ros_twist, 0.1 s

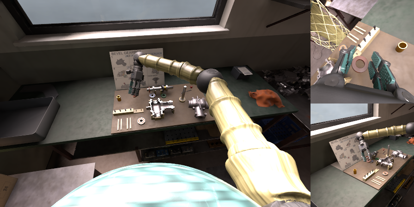R 767 128 129, -64 23 -73, 73 49 -48, 46. Base. Head -2 49. Camera 128 -3 734, 66 -2 -75, -3 -100 0

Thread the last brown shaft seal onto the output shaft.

twist: {linear: {x: 0.071, y: -0.125, z: 0.054}, angular: {x: -0.70, y: 0.07, z: -1.08}}
gripper: {position: 0.035}
cmd_vel: {linear: {x: 0.000, y: 0.000}, angular: {z: 0.00}}
head: {pan: 0.00, tilt: 0.00}
